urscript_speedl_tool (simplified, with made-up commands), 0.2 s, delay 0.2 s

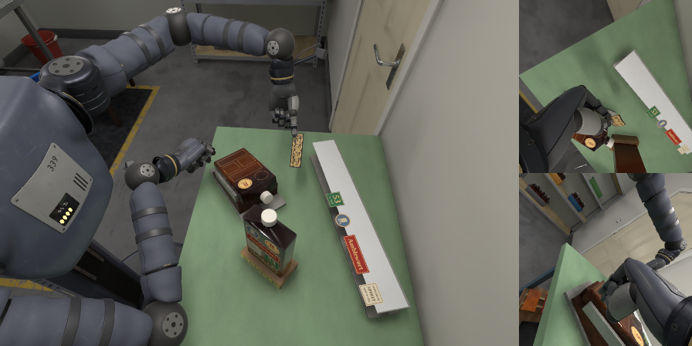R -166 623 513, 47 84 26, 31 -44 85, 0, tips 21 44 81, 17 46 124, 6 44 75, -10 40 66, -22 39 60. L 80 541 537, 14 51 -85, 1 -86 -52, 0, tips 15 -41 124, 17 -51 125, 6 -45 63, -10 -43 56, -21 -41 51. Camera 726, -2 80 60, 100 3 0

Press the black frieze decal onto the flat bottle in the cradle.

right: speedl(in_tool([0.000, 0.000, 0.000, 0.00, 0.00, 0.00]), a=5)
right: rq_move(255)
right: set_thumb([0.000, 0.000, 0.000])
right: set_index([0.000, 0.000, 0.000])
right: set_middle([0.000, 0.000, 0.000])
right: set_ring([0.000, 0.000, 0.000])
right: set_little([0.000, 0.000, 0.000])
left: speedl(in_tool([-0.147, -0.005, -0.039, -0.10, -0.54, 0.48]), a=5)
left: rq_move(255)
left: set_thumb([0.000, 0.000, 0.000])
left: set_index([0.000, 0.000, 0.000])
left: set_middle([0.000, 0.000, 0.000])
left: set_ring([0.000, 0.000, 0.000])
left: set_little([0.000, 0.000, 0.000])
